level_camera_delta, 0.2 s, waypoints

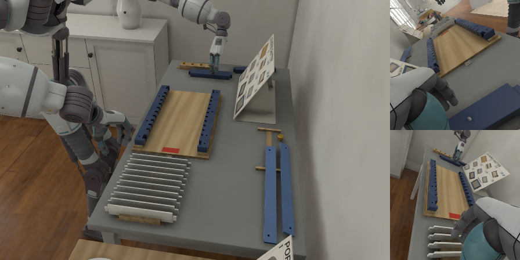R -269 745 933, 0 100 0, 61 1 79, 50, tips 22 23 153, 30 93 155, 6 93 154. L 113 881 1779, -1 100 0, 17 0 99, 64, tips 22 -16 153, 30 -100 155, 6 -101 154. Base. Camera 1736, 0 59 81, 100 0 0

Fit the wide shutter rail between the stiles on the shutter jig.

R500500500500500500499t500500500i500500500m500501500 L497503501500501499501t500500500i500500500m500500500
